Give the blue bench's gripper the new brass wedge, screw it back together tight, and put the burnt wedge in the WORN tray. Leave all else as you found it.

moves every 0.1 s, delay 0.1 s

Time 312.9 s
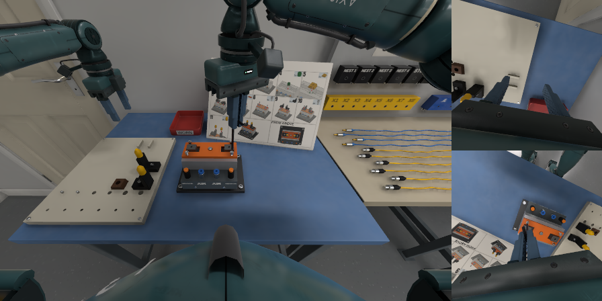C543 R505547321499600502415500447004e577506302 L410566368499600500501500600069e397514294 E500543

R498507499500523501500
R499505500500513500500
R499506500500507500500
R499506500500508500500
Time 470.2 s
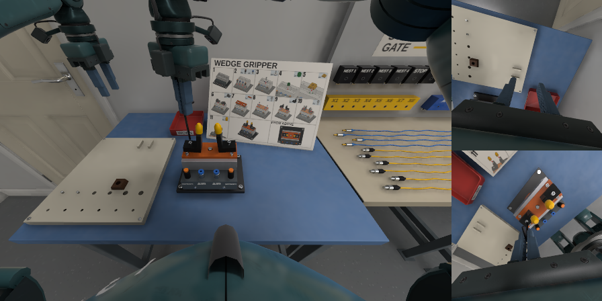C543 R477543330498600494592500460004e543492295 L410546368499600500501500600043e403509295 E500543

R497501500500445500500
R497500499500444500500
R497500499500444500500
R498500499501445500500
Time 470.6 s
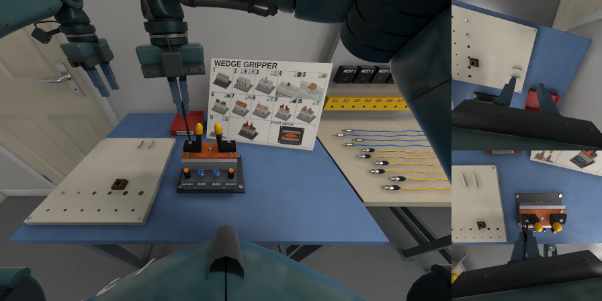C543 R476543330503600494591500541004e540497298 L410546368499600500501500600043e403509295 E500543

R498500499501445500500
R498500498500445500500
R499501497500445500500e499503502
R499500497500445500500
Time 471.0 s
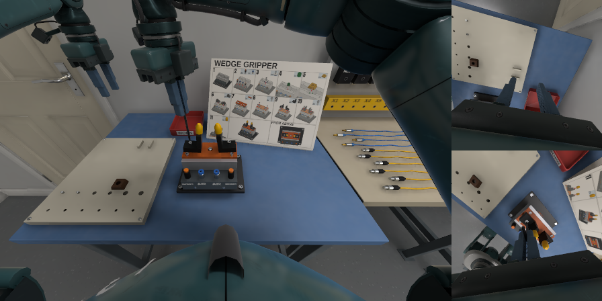C543 R475544329505600498531500595004e540499300 L410546368499600500501500600043e403509295 E500543

R500500497500445500500
R500500497500444500500
R501500498500444499500
R502500498500445499500
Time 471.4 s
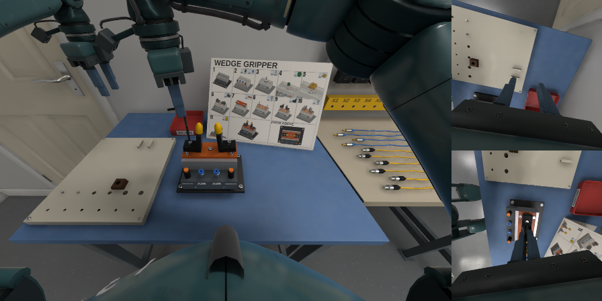C543 R475543328505600503450500587004e542501301 L410546368499600500501500600043e403509295 E500543

R502500498500445500500
R503500498500445500500
R503500499500445500500
R502500500500444499500e507506504
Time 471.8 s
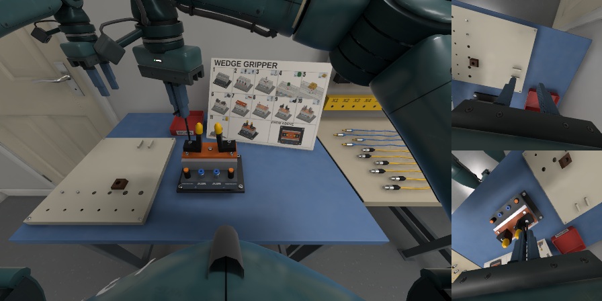C543 R476543327501600506402500522004e546505304 L410546368499600500501500600043e403509295 E500543

R502500500500448499500
R502500500500468500500
R501500500500489500500
hold
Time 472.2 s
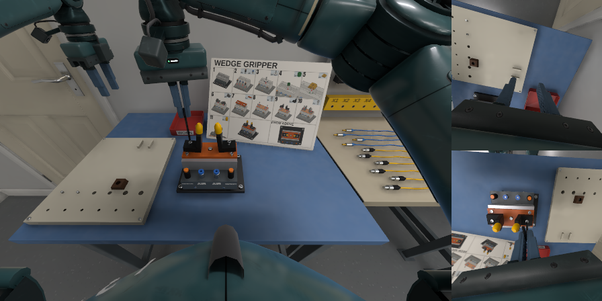C543 R477543327498600506404500472004e548506305 L410546368499600500501500600043e403509295 E500543

hold
R499505500
R499509500
R500510500499502500500
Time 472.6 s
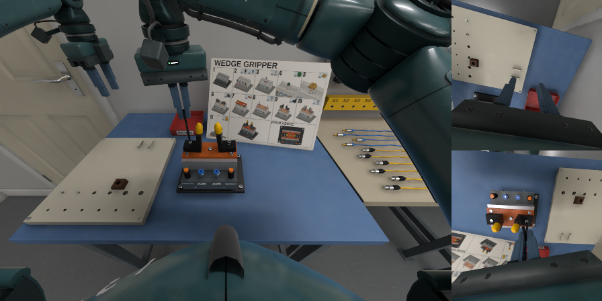C543 R476545327499600506404500472004e548507305 L410546368499600500501500600043e403509295 E500543

R500507500500507500500
R499504500500525500500
R498502500499544500500
R497502500499554500500
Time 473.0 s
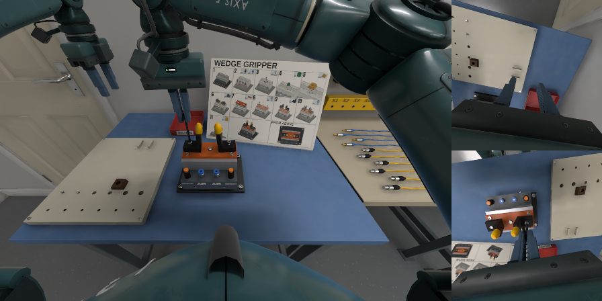C543 R476547327501600506400500508004e547507305 L410546368499600500501500600043e403509296 E500543

R497502500500556500500
R498502501500556501500e494490494
R498502501499555501500
R498502502499555500500
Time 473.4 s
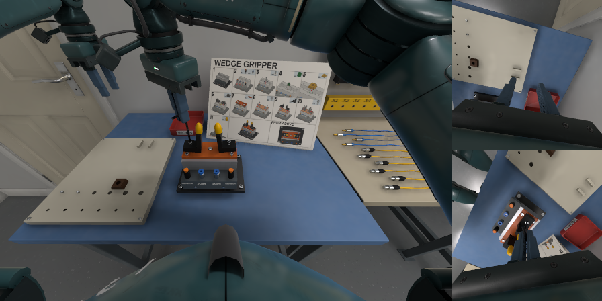C543 R475547328504600503439500579004e543503303 L410546368499600500501500600043e403509296 E500543

R498502502500556500500
R499502502500556500500 L500500500
R499502502500555501500
R500502502500555501500
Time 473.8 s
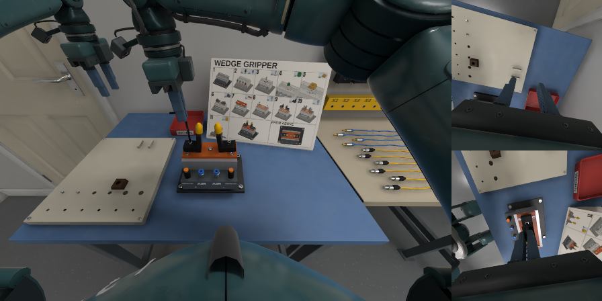C543 R475547329505600499517500599004e541501301 L410546368499600500501500600043e403509295 E500543

R500502502500556500500
R501502502500556500500
R501502502500556500500e502491495
R502502502500556501500
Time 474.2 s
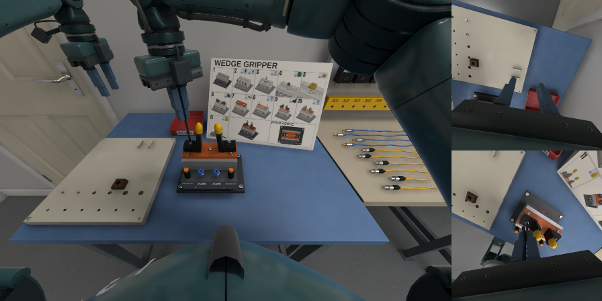C543 R475547330503600496584500554004e541498299 L410546368499600500501500600043e403509295 E500543

R502502501500556500500
R502502501499555500500
R502501500499555500500
R502501499500556500500
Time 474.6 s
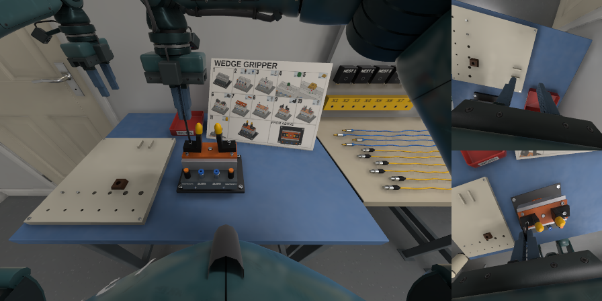C543 R476547330499600494597500475004e543494297 L410546368499600500501500600043e403509295 E500543

R502501499500556500500e504485489
R502501498500555500500
R501501498500555500500
R501501498500555500500
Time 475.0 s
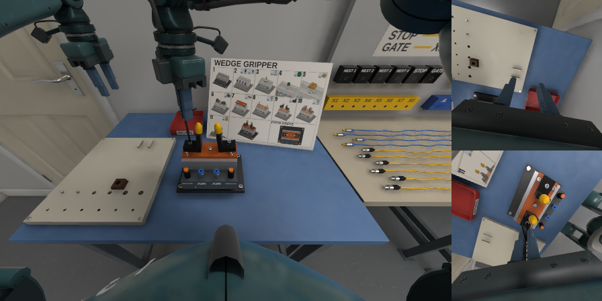C543 R477547329495600498546500411004e544488292 L410546368499600500501500600043e403509295 E500543

R500501498499555501500
R500501498499555501500
R499500498500547500500
R499495499500509500500
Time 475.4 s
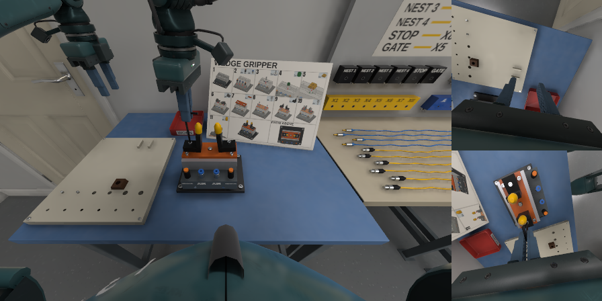C543 R477547328495600502470500405004e542482286 L410546368499600500501500600043e403509295 E500543

R500490501500468500500
R500491503500448500500
R500496503500444500500e503513514
R499499502500445500500
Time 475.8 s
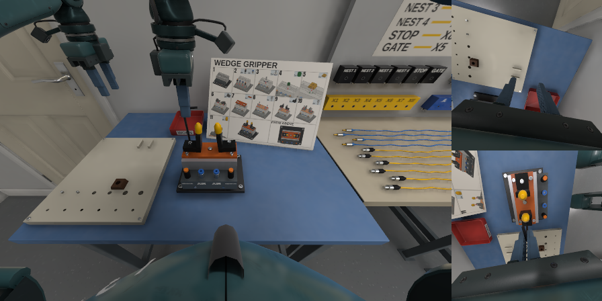C543 R477544329495600498532500405004e544486291 L410546368499600500501500600043e403509295 E500543

R499500502500445500500
R499501502501445499500
R498500501501445499500
R497500500500445500500
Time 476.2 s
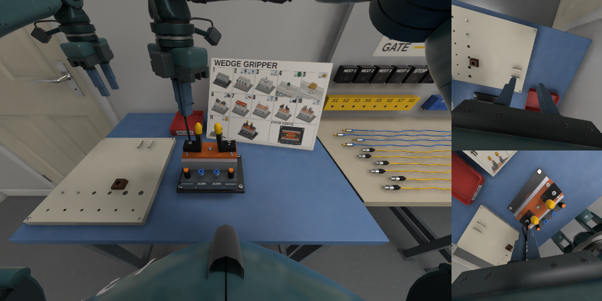C543 R477544330498600495592500460004e543492296 L410546368499600500501500600043e403509295 E500543

R497500500500444500500
R497501500500444500500
R498500499500445500500
R498500499500445500500e495505502
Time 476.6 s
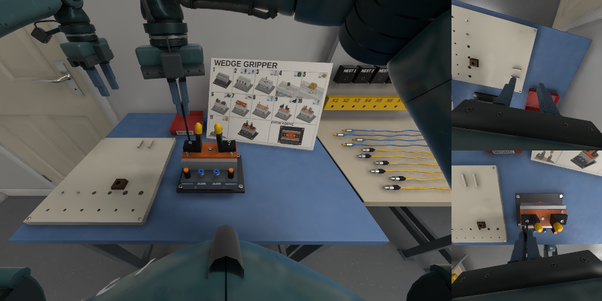C543 R476544330502600495591500541004e541497299 L410546368499600500501500600043e403509295 E500543

R498500498501445500500
R498500498501445500500
R499500498500444500500
R500500497500444499500
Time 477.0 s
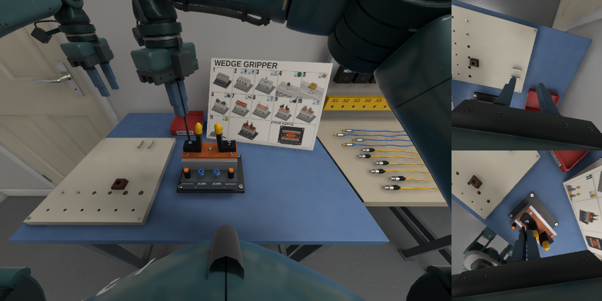C543 R475544329505600498531500595004e540500300 L410546368499600500501500600043e403509295 E500543

R500501497500445499500
R501500497500445500500
R501500498500445500500
R502500499500444500500
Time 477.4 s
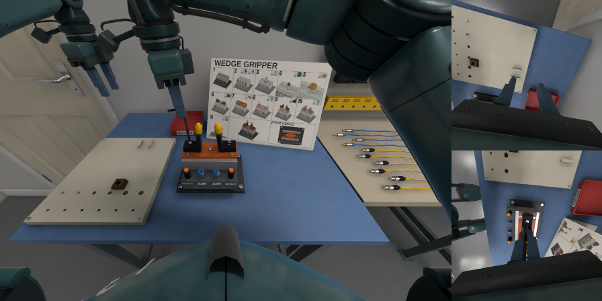C543 R475544328505600503450500587004e542502302 L410546368499600500501500600043e403509295 E500543

R502500498500444499500e507504503
R502500499500445499500
R502500499500445500500
R503500500500445500500
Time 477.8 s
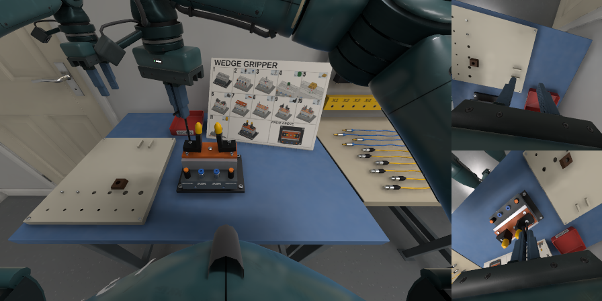C543 R476544327501600506402500521004e546505304 L410546368499600500501500600043e403509295 E500543

R503500500500449500500
R501500500500468499500
R500500500500488499500
hold
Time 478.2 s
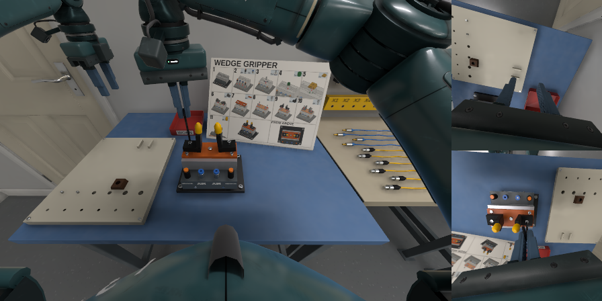C543 R477544327499600505404500472004e547507305 L410546368499600500501500600043e403509295 E500543

R500500500
R500501500
R500504500500501501500
R500507500
R500508501500503501500
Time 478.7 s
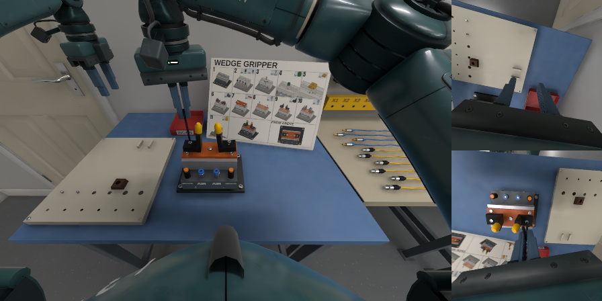C543 R477545327498600505404500473004e548508306 L410546368499600500501500600043e403509295 E500543

R500507500500508500500
R499504499500527500500
R498502500500548500500
R497502501499558500500e490489494
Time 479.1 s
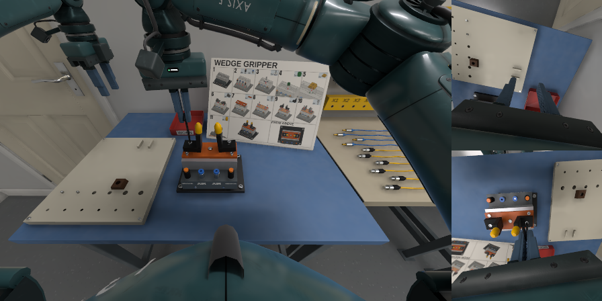C543 R476547327499600506400499501004e547507305 L410546368499600500501500600043e403509296 E500543

R497502501499560500500
R498502501500560500500
R498502502500560500500
R498502503500560500500
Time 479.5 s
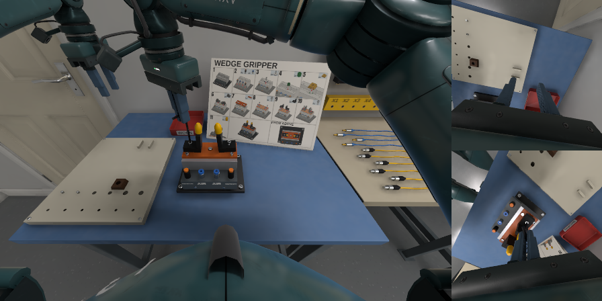C543 R475547328504600504438500578004e543503303 L410546368499600500501500600043e403509295 E500543

R499502503500560500500
R500501503500560500500
R501501503500560500500
R501501503501560500500e499492495
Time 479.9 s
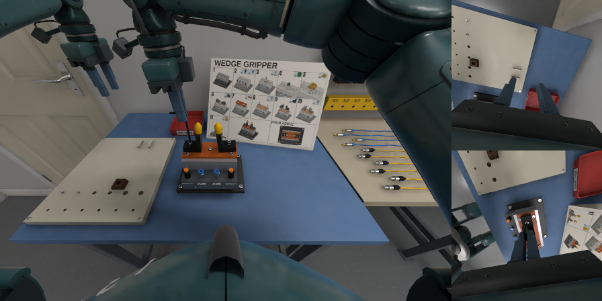C543 R475547329506600498523500597004e541502301 L410546368499600500501500600043e403509295 E500543

R501501503501560500500
R502501502500560500500
R503501502500560500500
R503501501500560500500
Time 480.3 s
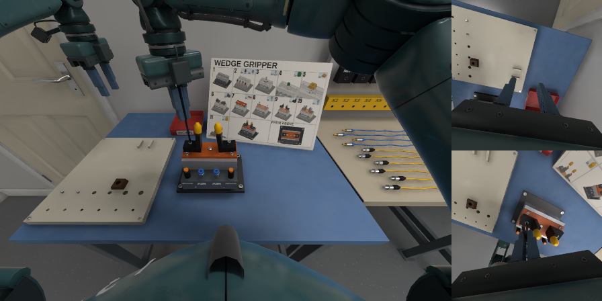C543 R476547330502600494591500542004e542498300 L410546368499600500501500600043e403509295 E500543

R503501501500559500500
R503501500500559499500e505486492
R502501500500560499500
R502501499500560499500
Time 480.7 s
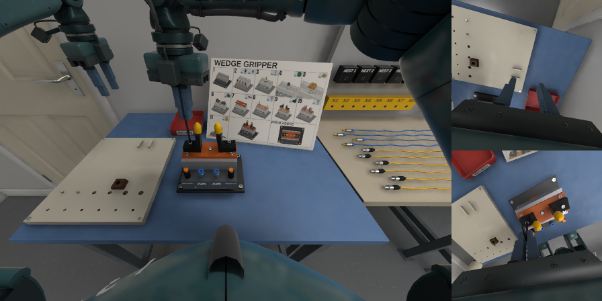C543 R477547330497600494590500456004e544493297 L410546368499600500501500600043e403509295 E500543

R502501498500559500500
R502501498500559500500
R501501498500559500500e496481483
R500501498499560499500
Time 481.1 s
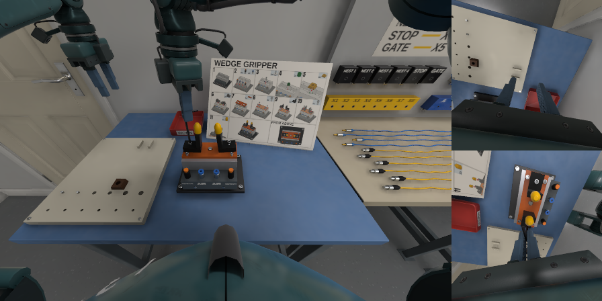C543 R478547329493600499521500402004e545486291 L410546368499600500501500600043e403509295 E500543

R500500498499552499500
R500494499500512500500
R500489501500469500500
R500491502500449500500e504511512
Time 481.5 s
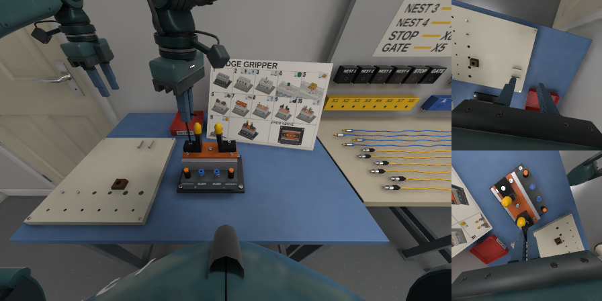C543 R478546329494600501481500402004e544484289 L410546368499600500501500600043e403509295 E500543

R500497503500445500500
R499499503501445500500
R499500502501449500500
R499500501500468500500
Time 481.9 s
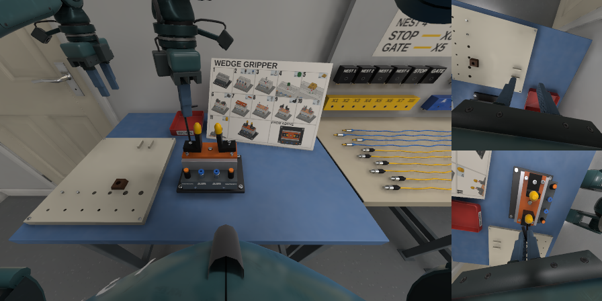C543 R477544330495600496558500419004e545490294 L410546368499600500501500600043e403509295 E500543

hold
hold
hold
hold
